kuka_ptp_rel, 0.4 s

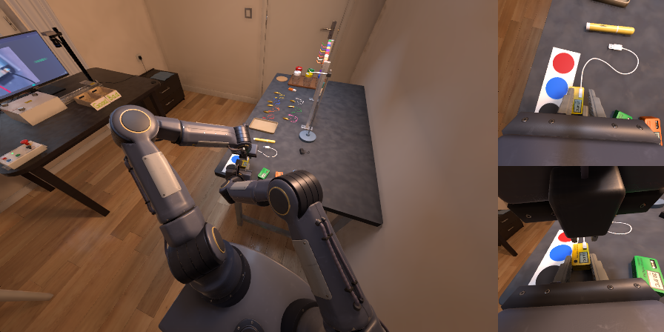R joints -57 82 7 75 62 -54 131, 478 325 819, 87 29 -39, 32 -95 0, 34. L joints 53 37 57 110 94 -50 67, 515 327 853, 43 14 -89, 31 -95 0, 26. Torso joints 440. Camera 39 41 1449, 55 32 -77, 50 -87 0

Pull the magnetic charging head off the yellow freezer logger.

R: GRIP(24.0)
L: PTP_REL {A1 -0.38, A2 1.20, A3 -1.24, A4 0.09, A5 -1.91, A6 0.63, A7 1.20}
